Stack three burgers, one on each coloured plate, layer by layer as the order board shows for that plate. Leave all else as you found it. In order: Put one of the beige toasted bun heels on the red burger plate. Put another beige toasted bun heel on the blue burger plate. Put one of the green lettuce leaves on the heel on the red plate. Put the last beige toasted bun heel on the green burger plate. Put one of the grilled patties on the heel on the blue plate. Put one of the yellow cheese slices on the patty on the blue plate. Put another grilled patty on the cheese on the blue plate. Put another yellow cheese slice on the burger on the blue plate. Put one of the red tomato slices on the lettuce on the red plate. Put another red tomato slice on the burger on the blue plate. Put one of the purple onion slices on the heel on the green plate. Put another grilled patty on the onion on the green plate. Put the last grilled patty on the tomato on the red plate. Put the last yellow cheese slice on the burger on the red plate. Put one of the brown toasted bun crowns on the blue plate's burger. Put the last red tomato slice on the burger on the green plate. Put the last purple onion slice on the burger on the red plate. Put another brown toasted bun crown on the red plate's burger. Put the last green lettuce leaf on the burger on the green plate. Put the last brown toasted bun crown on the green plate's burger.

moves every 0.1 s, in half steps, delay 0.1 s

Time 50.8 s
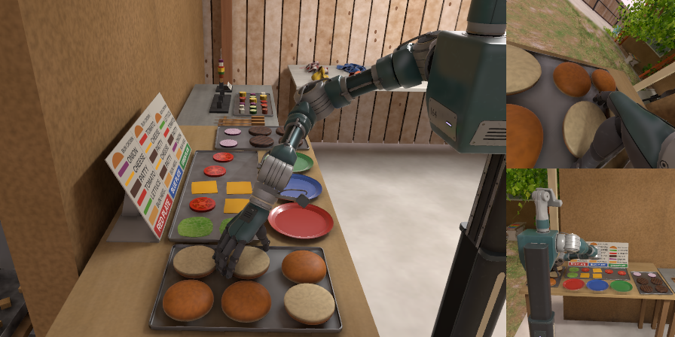C526 R504659441499600499433498426096t515479618i521614619m504615621r487615617l472612596e550584533

R501502497
R501502497
R501504497
R502504499
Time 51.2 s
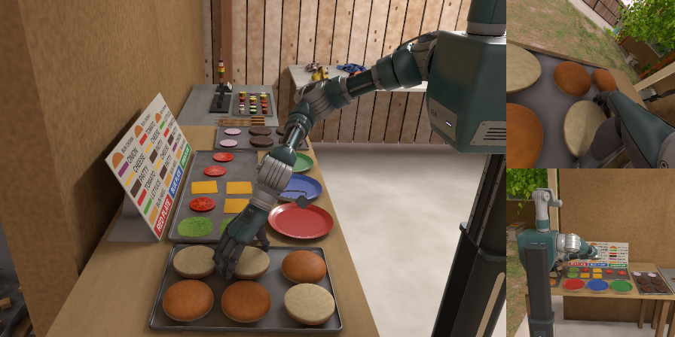C526 R504659441499600499433499426096t515479618i521614619m504615621r487615617l472612596e550585532

hold
R502502499
R501504497
hold
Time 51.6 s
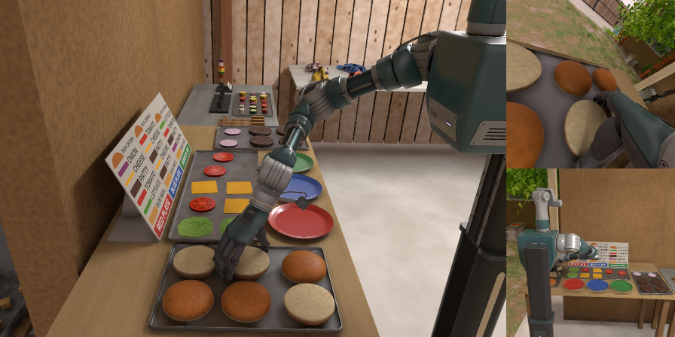C526 R504660441499600499433499426096t515479618i521614619m504615621r487615617l472612596e550585532

R503502497
R504502499
R502502499
R502504499
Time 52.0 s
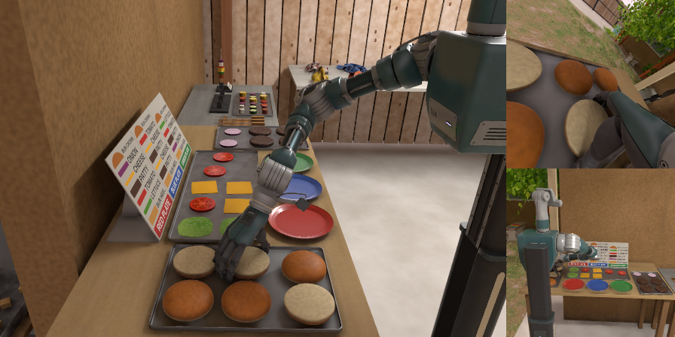C526 R504661441499600499433498426096t515479618i521614619m504616621r487615617l472612596e550585532

R501500497m500499500
hold
hold
Rt501500500
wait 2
R500496500t500507503i500495503m500495503r500495503l500496503
R497494499t500512506i500490506m500489505r500490505l500491506
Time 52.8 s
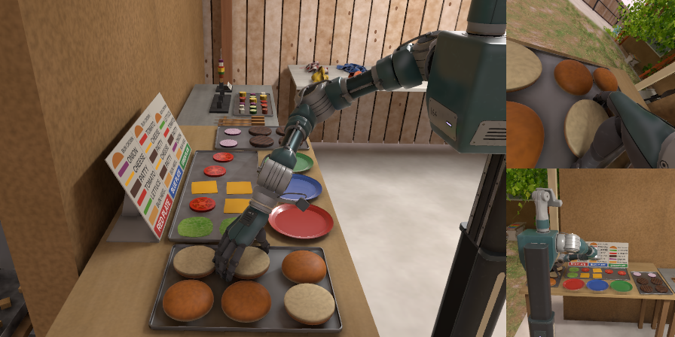C526 R504661441499600499433498426096t515479618i521614619m504615621r487615617l472612597e550585532

Rt500512505i500488505m500488504r500488504l500491506
R499498498t500503501i500498500m500499500r500494502
Rt500504501i500498501m500499501r500496500l500497502
Rt500506502i500497502m500497501r500495500l500496502
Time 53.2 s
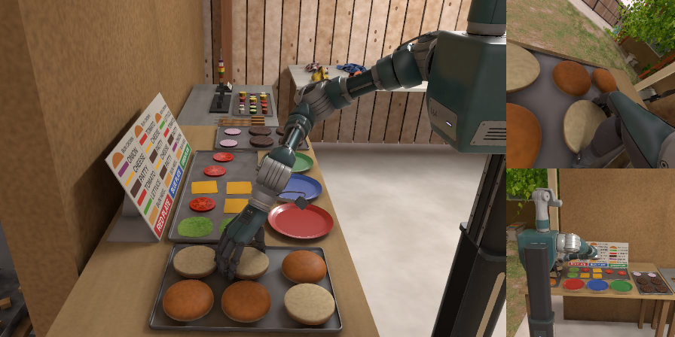C526 R503660441499600499433498426096t515488623i521605623m504607624r487604621l472603603e550585532

hold
hold
hold
Rt500506502i500496501m500496501r500497500l500498501
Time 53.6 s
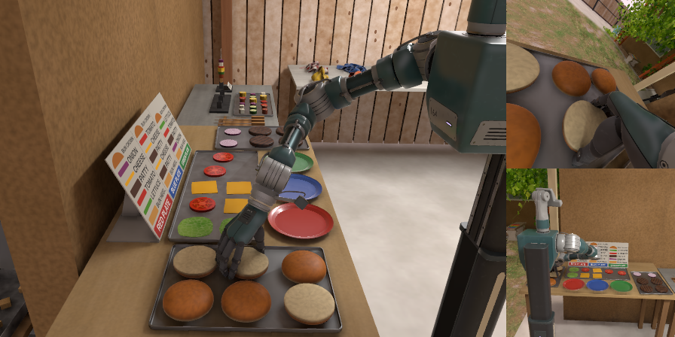C526 R503659441499600499433498426096t515491624i521601626m504604625r488599621l472599605e550585532

hold
R504502499
hold
Rm500498500
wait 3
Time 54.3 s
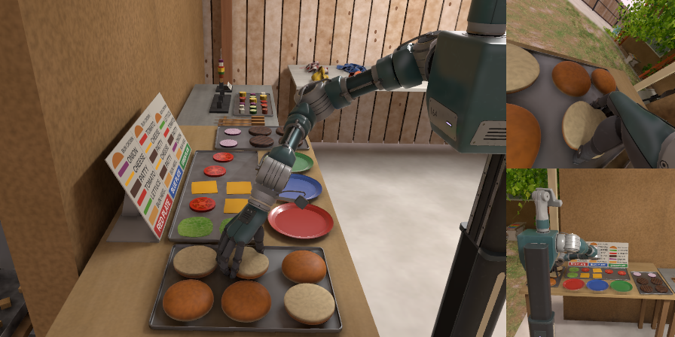C526 R503659441499600499433498426089t515494625i521597627m504601626r488596621l472597606e550585532

R502500499
R502488499
R504468499
R508440506
R517420515
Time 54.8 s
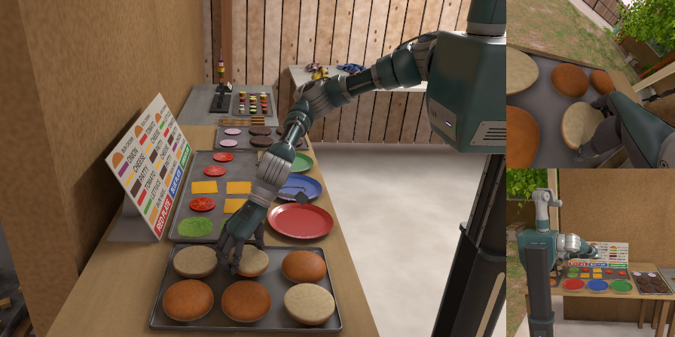C526 R504653442499600499433499426087t515495625i521596627m504600626r488596621l472597606e550582534

R534426540
R554454565502500499500
R566482584e551472582
R570496587e562476583
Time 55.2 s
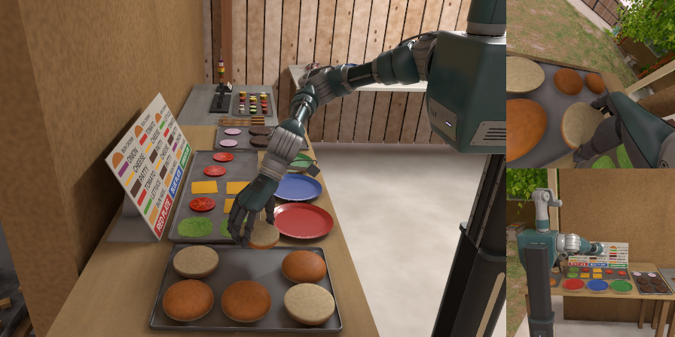C526 R513643454499600499433499426087t515496625i521596627m504600626r488596621l472597606e556575549

R570504587e569478579
R571510585e575480573
R569514585502500499500e579472569
R569518585e583472562
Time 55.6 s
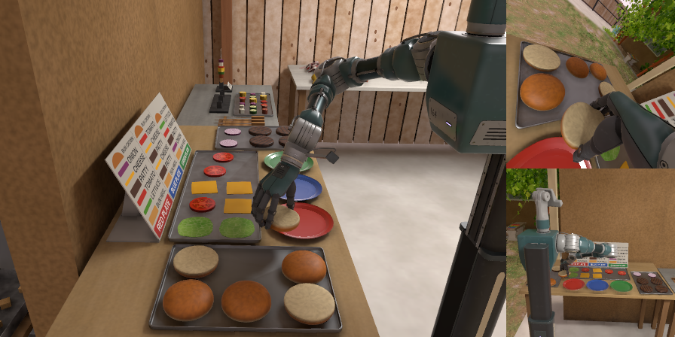C526 R527644473499600500433499426087t515496625i521596627m504600626r488596621l472597606e572571565

R566522582
R563526579501500497500
R548528560
R530530536
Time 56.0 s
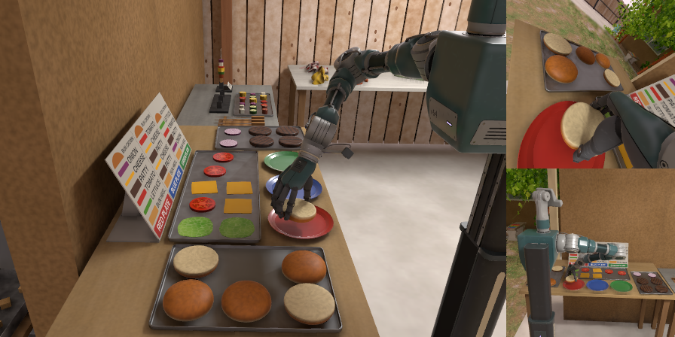C526 R539649489500600500433500426087t515496625i521596627m504600626r488596621l472597606e587566574

R515524514
R506512505
hold
hold
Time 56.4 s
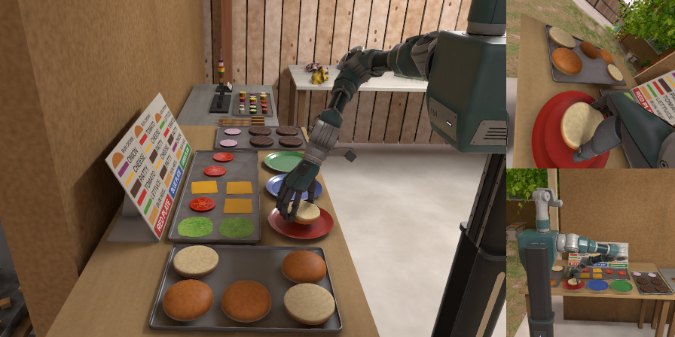C526 R540652492500600500433500426087t515496625i521596627m504600626r488596621l472597606e589566575

hold
hold
R506510500
R510520505
R510524505
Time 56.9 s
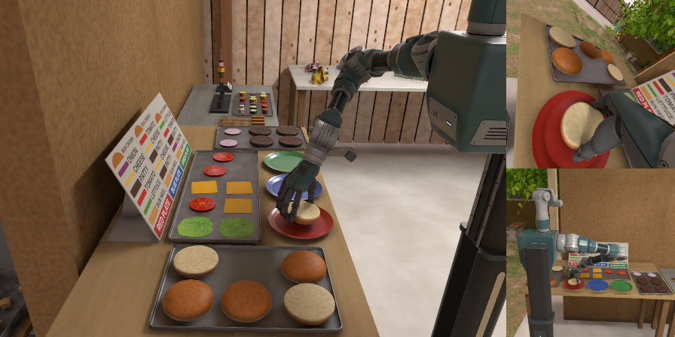C526 R541654492500600500433500426087t515496625i521596627m504600626r488596621l472597606e590567575

R507520502
R504512499
hold
R501500497
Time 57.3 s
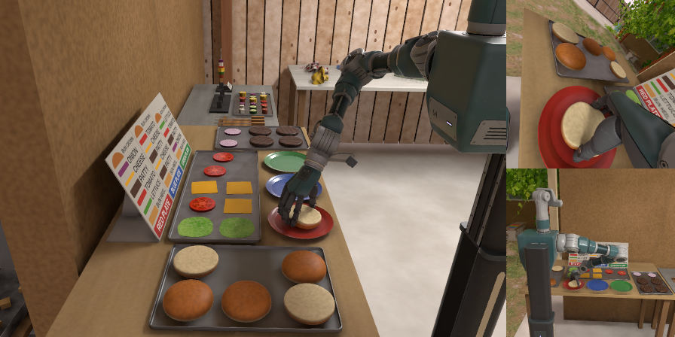C526 R542657493500600500433500426087t515496625i521596627m504600626r488596621l472597606e590568575

hold
Rl501499501
R502498499t500497499i500505498m500504499r500505500l500503499
R501494497t500489496i500513495m500510497r500513498l500510495
R500478487t500484493i500518492m500513495r500517496l501510494
R500462473t500487494i500516493m500510496r500513496
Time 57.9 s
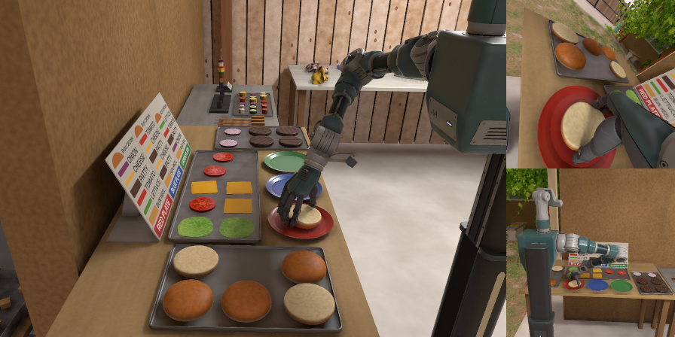C526 R542657493500600500433500426096t515489623i521602625m504607624r488605620l472603603e590567575

R499458444t500493496i501512494l500504497
R496466415t500498499i501507496l499504497
R493476397500502500500e436544457
R493484393501504502500i500504497e431550447
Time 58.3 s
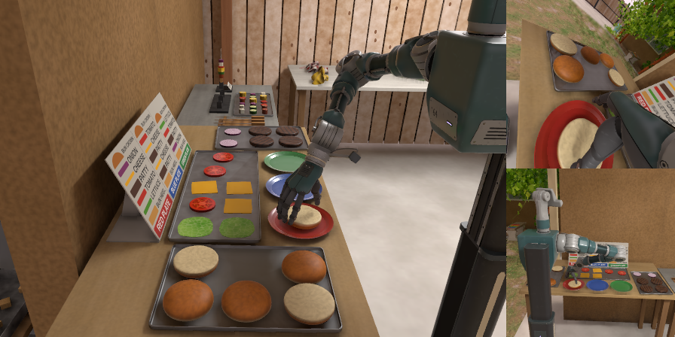C526 R541649480500600500433500426096t515479618i521612621m504614621r487615617l473606601e581573569

R495488392501504502500
R495492392498504501500
R495494392498504501500
R493496393500504500500
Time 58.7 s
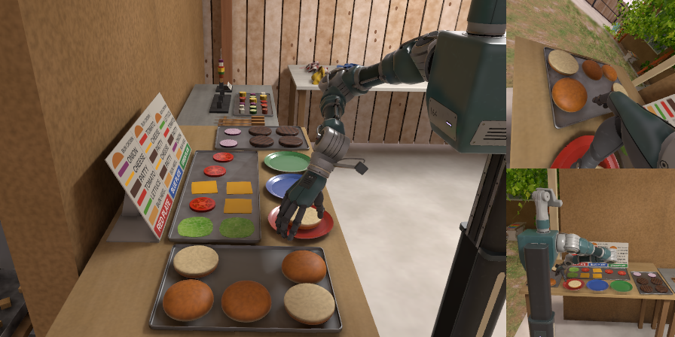C526 R540647458500600500430500428096t515480618i521612621m504614621r487615617l473606601e567585554

R495498392501504502500e446544408
R493498393501504502500l499504497e451538404
R493496393499504503500e458534402
R493496393498504501500e464530400
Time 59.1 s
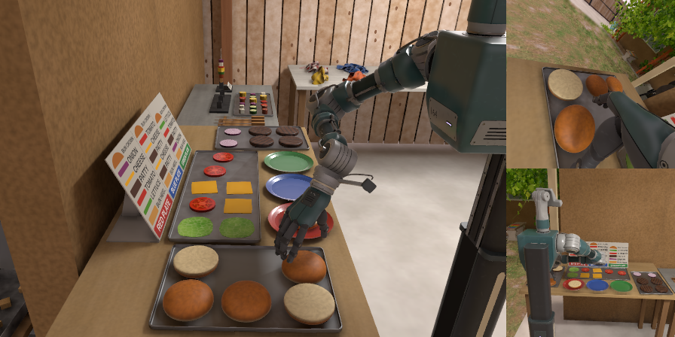C526 R538647436499600500428500430096t515480618i521612621m504614621r487615617l473606601e557594533

R496496396498504501500e470524400
R496496403e476518405
R496496422501502502500e486512423
R497498444501504502500e491508444
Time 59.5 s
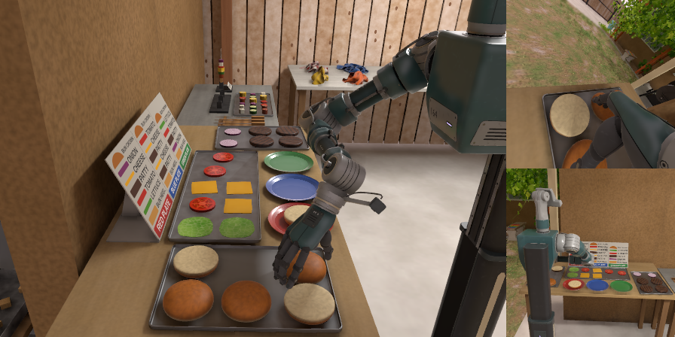C526 R537646415499600500427499432096t515480618i521612621m504614621r487615617l473607600e552598514

R501500470
R503500489l499504497
hold
hold
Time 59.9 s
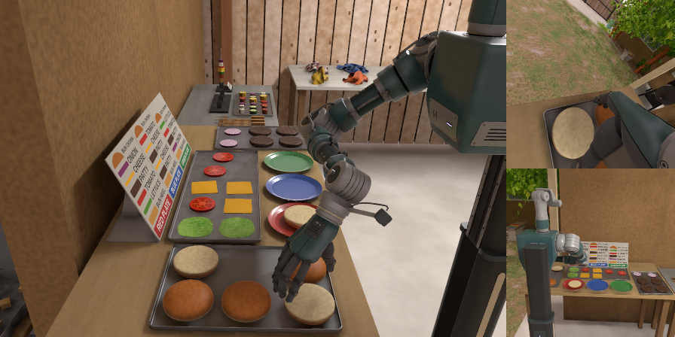C526 R537646409499600500426499433096t515480618i521612621m504614621r487615617l473607600e552598509

Rl499504497
hold
R502510499500498500500
R501528497500496500500l499503497
R501546497500494500500
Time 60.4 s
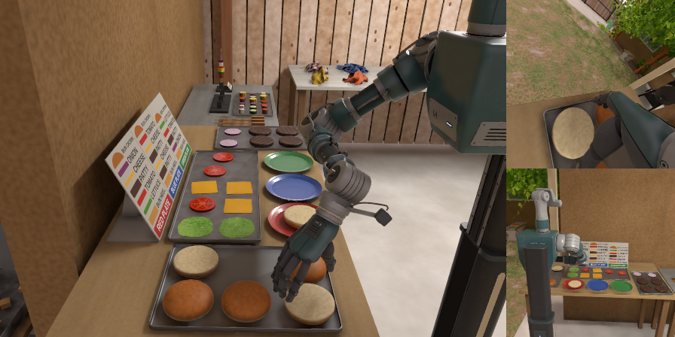C526 R537648409499600500426499432096t515479618i521613621m504614621r487615617l472609599e552599510

R501554497500494500500
R502550499500496500500
R502540499
R501524497
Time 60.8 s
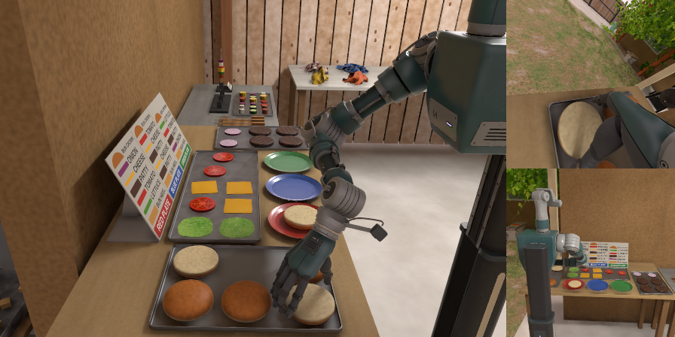C526 R537658409499600500429499430096t515479618i521613621m504614621r487615617l472609599e555602510

hold
hold
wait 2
R503502497t500503502i500494503m500498502r500496502l500493505
Rt500509505i500489504m500492505r500491504l500492505
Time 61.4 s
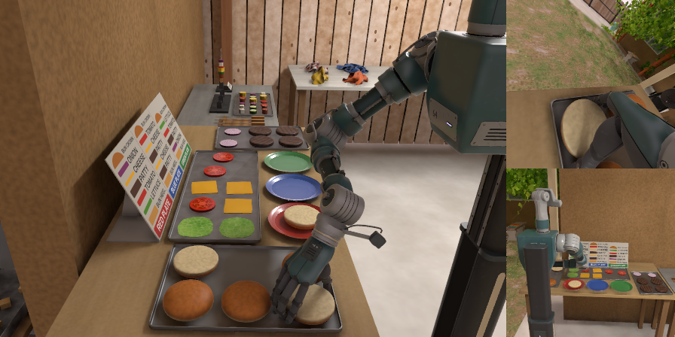C526 R537660409499600499429499430096t515480619i521612621m504614621r487615617l472609599e556603510

R505502496t500512505m500488504r500488504
Rt500504501i500498501m500498500
Rt500506502i500498501m500499500r500494501l499500500
Rr500496500l499500500
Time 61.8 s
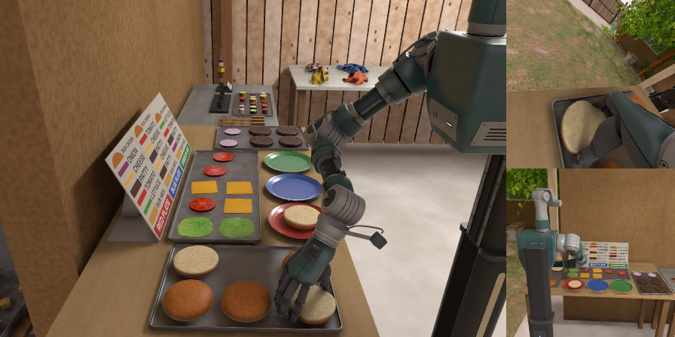C526 R537660409499600499429499430096t515488622i521601626m504607624r488603621l473599605e556603509

Rt500505502
hold
hold
R501500497t500505501i500496500m500498501r500499500l500501499
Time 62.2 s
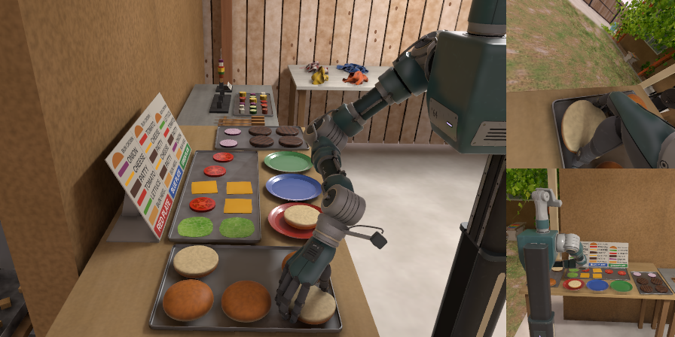C526 R537660409499600499429499430096t515490624i521600626m504607624r488599621l472597606e556603509

hold
Rt500505501i500496500m500497501r500497500l500501500
Rt500505502i500496500m500496501r500496500l499500500
hold
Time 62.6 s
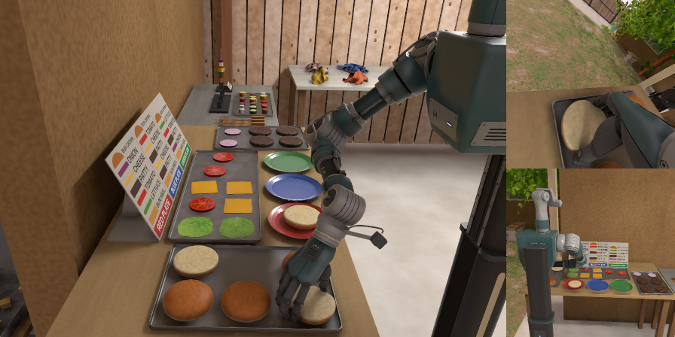C526 R537659409499600499429499430092t515493624i521596626m504605625r488596621l473596607e556603509

Rt501502501i500498500r500498500
Rm500498500
Rt501500500i501500500
R502500499t500501500
R502488499
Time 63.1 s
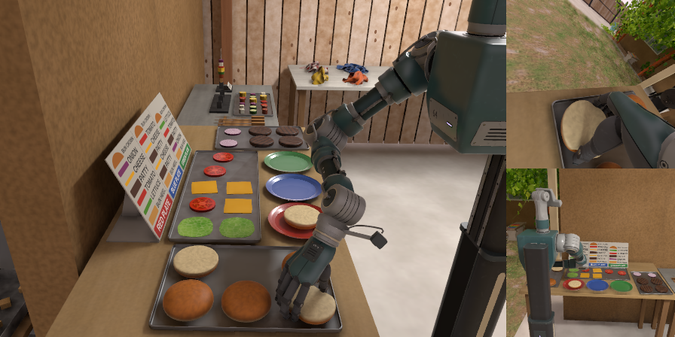C526 R537659409499600500429499430091t515493624i521595626m504603625r488595621l472595607e556603509

R502470499r500499500e487482504
R502444506m500499500l500499500
R502424520
R504426547
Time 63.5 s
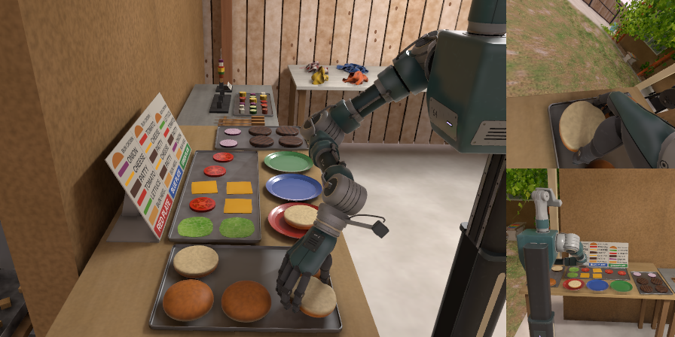C526 R537647412499600499429499430090t515493624i521595626m504602625r488594621l472594607e553599512

R504452578
R505478601e515472600
R505492610500502500500e526470607
R506498611502504499500e536468608
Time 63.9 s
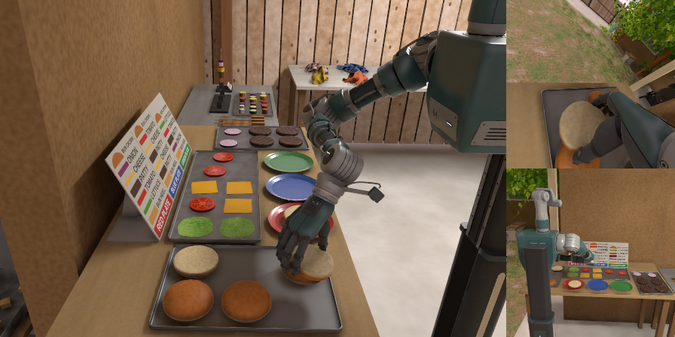C526 R537642430498600499428498430090t515493624i521595626m504602625r488594621l472594607e555593531

R505500610502504499500e546464605
R507500607501504497500e554460603
R507502609e561454598
R505502610500504500500e566446595
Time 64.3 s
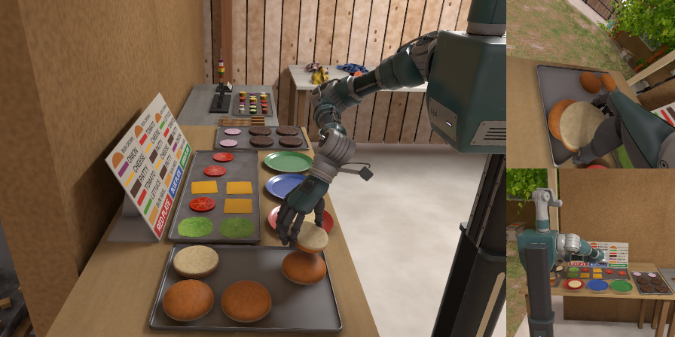C526 R538642457499600500426499433090t515493624i521595626m504602625r488594621l472594607e566585552

R505502610500504500500t501500500
R505502608502504499500
R505504610502504499500
R505506610502504499500r500499500
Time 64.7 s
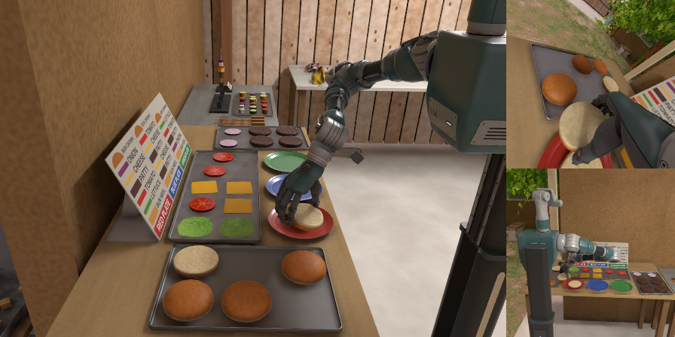C526 R538643477499600500424499435091t515493624i522595626m504602625r488594621l472594607e581573569

R505508610502504499500t500501500
R507508609502504499500
R507506609500504500500
R505506610500504500500m500499500l500500501
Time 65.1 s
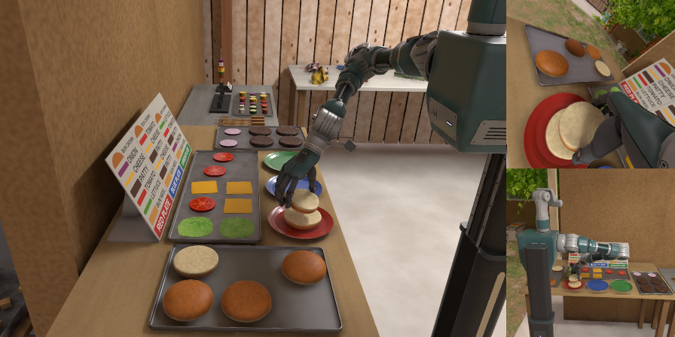C526 R539644500500600500422500437090t516493624i521595626m504602625r488593621l472594607e597560579

R505508610
R505508608501504497500
R505510608
R505512601
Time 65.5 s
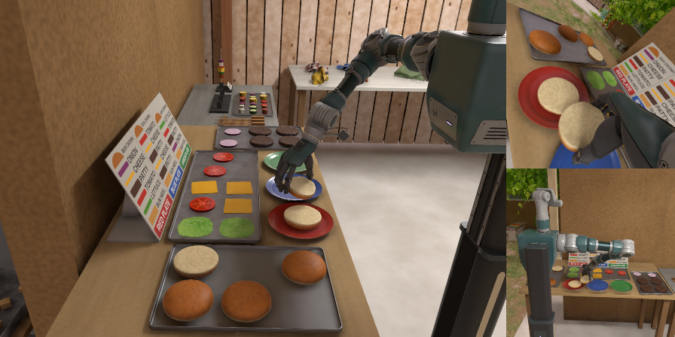C526 R539646523500600500421501439090t516493624i522595626m504601625r488593621l472594607e609551582

R506516592
R505518576
R503524549
R503524522
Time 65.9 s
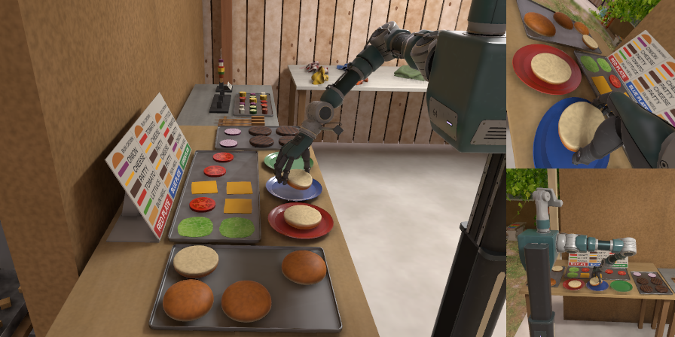C526 R540650540500600500421500439090t515493624i521595626m504601625r488593621l472594607e613548582

R503514503
hold
hold
R503498495
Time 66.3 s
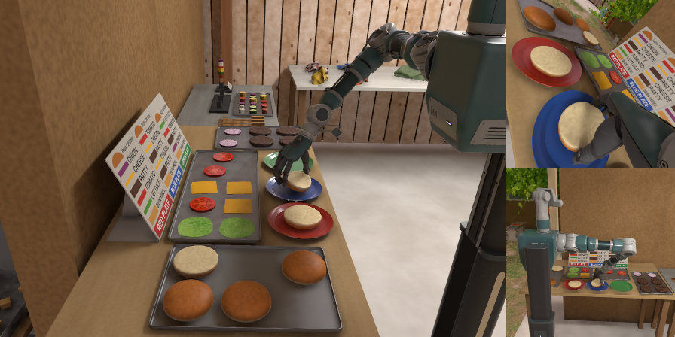C526 R540652542500600501421501439090t516493624i521595626m504601625r488593621l472594607e612548582

hold
R499508496
R497518497
R497524497
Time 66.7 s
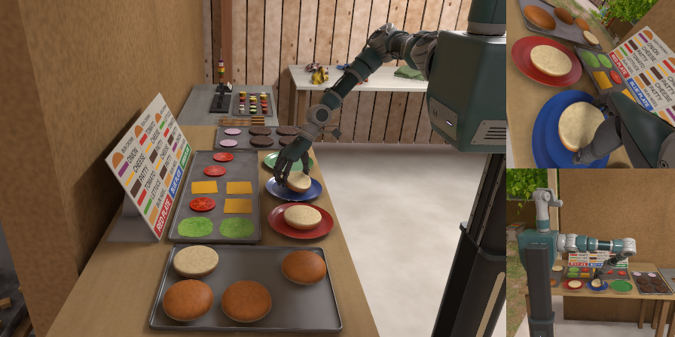C526 R539655542500600501421501439090t516493624i521595626m504601625r488593621l472594607e611550582

R499520498
R501512496
hold
R503498495501500502500
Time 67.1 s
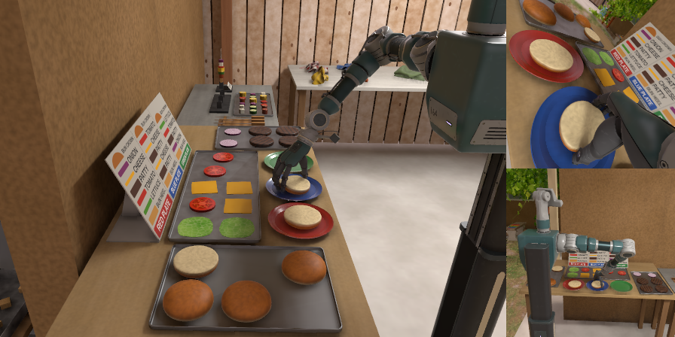C526 R539657542500600501421501439090t516493624i521595626m504601625r488593621l472594607e609551582

R503498495
hold
hold
hold
R502496493
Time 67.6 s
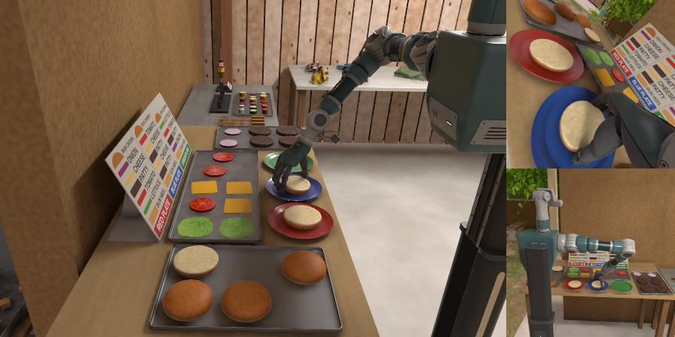C526 R539658542500600501421500439090t516493624i521595626m504601625r488593621l472594607e609551582

R501496491
R501496491
hold
hold
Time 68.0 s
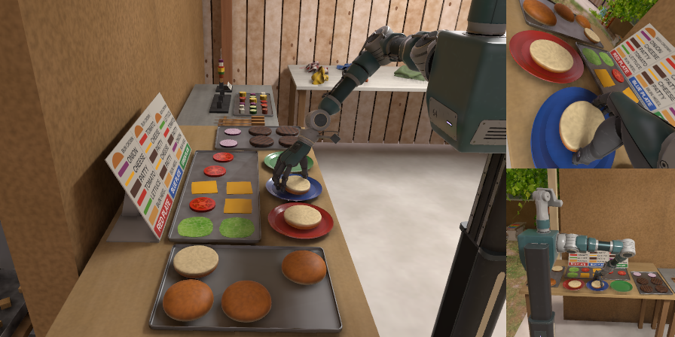C526 R539657542500600501421500439090t516493624i521595626m504601625r488593621l472594607e609551582

hold
R503496495l500501500
R503494495t500496499i500506499m500504499r500507500l500506497
R503486495t500490496i500514496m500510497r500517498l501510495
R501476496t500489495i500516495m500512496r500519496l501513493
R501460496r500513496
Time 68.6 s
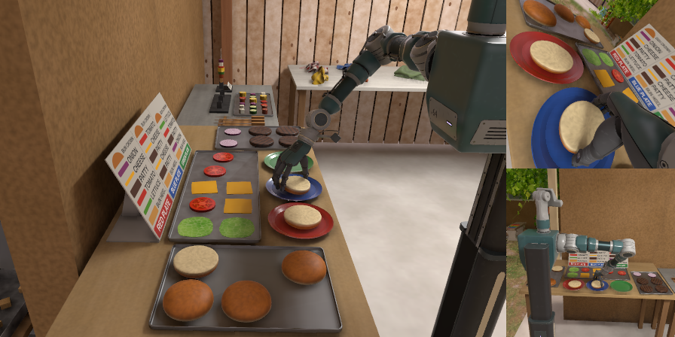C526 R539655542500600501421500439096t516486622i522605623m504608623r488605620l473601604e611550582

R502454493
R502466493l499504497
Rt500499500
Rl499504497
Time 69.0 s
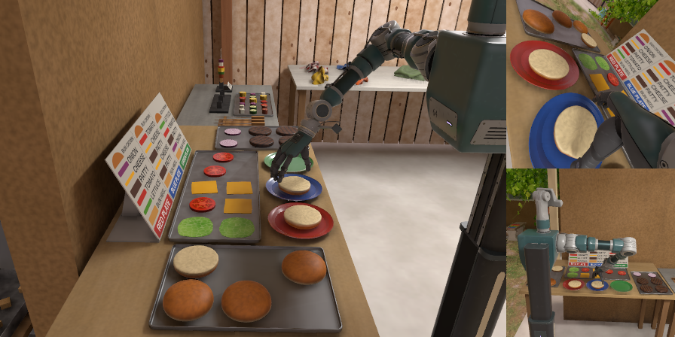C526 R539648542500600501421500439096t515481619i522613621m504614621r488614617l473607600e614547582

Rl499503498
hold
Rl499503498
R495498485t500506503i499493503m500494503r500495503l500492505
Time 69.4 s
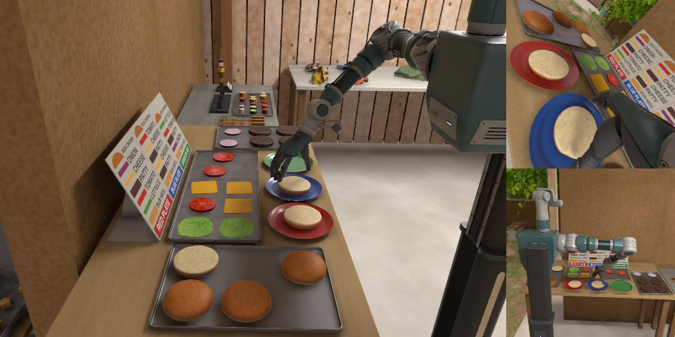C526 R539649542500600501421500439096t515481619i522613621m504614621r488614617l472609599e614547582

R481496466500498500500t500511505i499488505m500488504r500490504l500487508
R463496444t500512504i500488504m500488503r500489504
R451494425500496500500t500510503i500491502m500490502r500490502l500494503
R443494413t500508501i500491500m500490500r500490500l500493503e436534491
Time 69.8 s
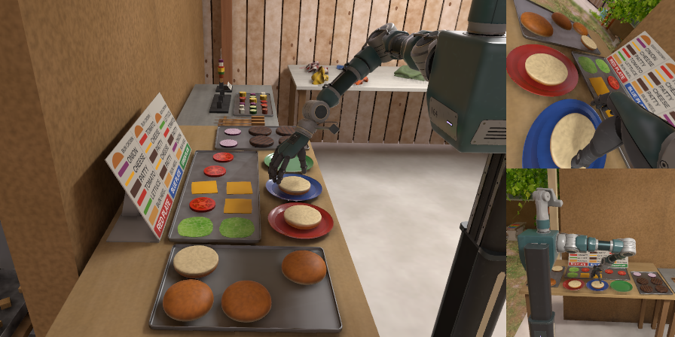C526 R534648534500600500422500438094t515492624i521600625m504602625r488604621l472598606e607552582

R440492410501496502500t500504500i500489500m500488500r500488500l500491503
R440492410501496502500i500488500m500488500r500488500l501491502
R442494411498496501500t499505500i500488500m500488500r500488500l501490501
R442494411t499511500i500488500m500488500r500488500l500488500
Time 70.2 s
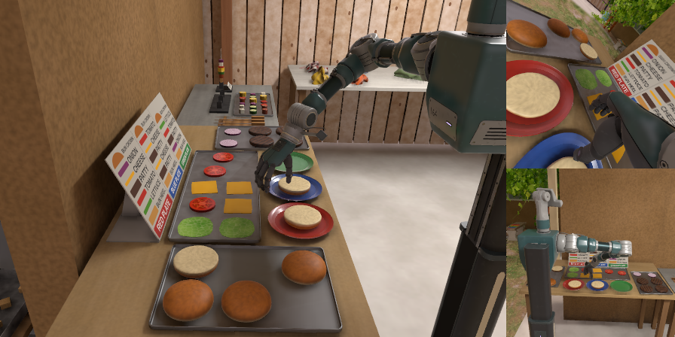C526 R521647516500600500424500436074t516497624i521586625m504587625r488589622l473587609e592560577

R442494411501496502500t500512500i500488500m500488500r500488500l500489500
R443494413501496502500t500511500i500495500m500490500r500489500l500496500
R444494415t500511500i500495500m500495500r500495500l500497500
R451494425498496501500t500511500m500497500r500497500
